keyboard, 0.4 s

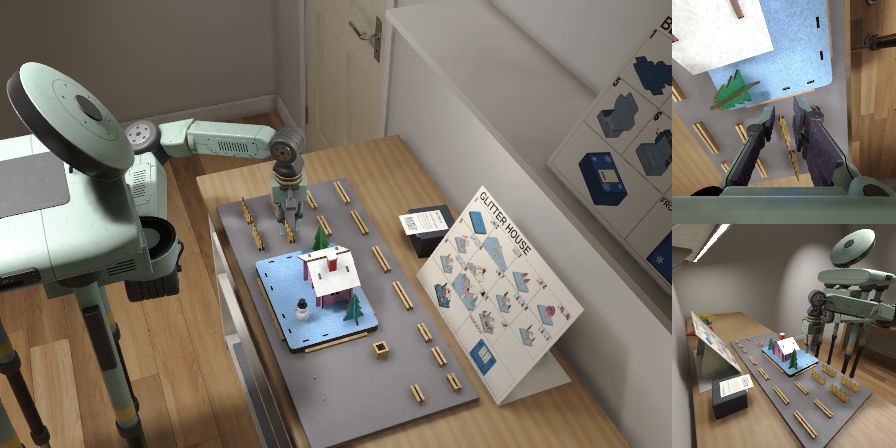R -92 1264 1384, -1 100 -1, -100 -1 -10, 23. Base. Camera 1405, 1 67 74, 100 -2 0

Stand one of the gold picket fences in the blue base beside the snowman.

> a14 f30 w83 q11
